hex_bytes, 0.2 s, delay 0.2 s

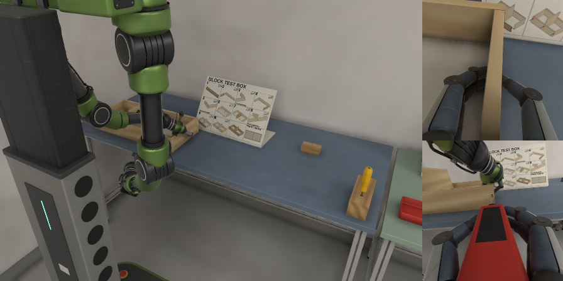R -279 854 1312, 50 6 87, 87 0 -50, 35, tips 0 -26 144, 12 26 146, -12 26 146. L -135 871 1565, 33 69 64, 88 2 -48, 8, tips 0 13 145, 12 -12 146, -12 -12 146. Base. Camera 905, 0 50 86, 100 1 0

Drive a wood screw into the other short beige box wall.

800800800800800800D77800800800800800800800800800800800800800800800FFF800800800800800800800800800800800800
